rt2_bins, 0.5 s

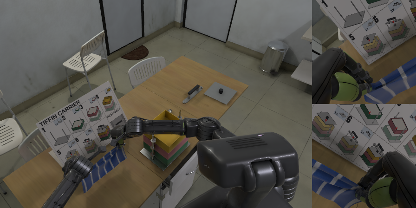R 588 103 141, -1 5 -100, 95 31 0, 0, tips 15 36 125, 19 50 125, 4 50 125, -13 47 122, -27 49 109. L 524 294 148, 1 -7 -100, -95 -32 1, 0, tips 15 -40 125, 22 -52 126, 4 -51 126, -12 -47 121, -28 -49 109. Base. Camera -76 281 1058, 62 -36 -69, -49 -87 1

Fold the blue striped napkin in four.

0 129 127 133 128 128 128 255 128 128 128 128 128 128 128 128 128 128 128 128 128 128 128 128 128 128 128 128 128 255 128 128 128 128 128 128 128 128 128 128 128 128 128 128 128 128 128 128
